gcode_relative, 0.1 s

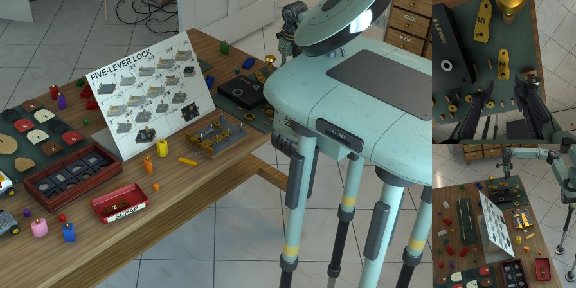R 588 -419 880, 0 0 -100, -25 -97 0, 42. Base. Camera -488 1015 1960, 56 -54 -63, -70 -71 0

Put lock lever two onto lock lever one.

G91 G1 X-0.1 Y0.0 Z-13.0 A-0.1 B0.2 C-0.1 S41.6
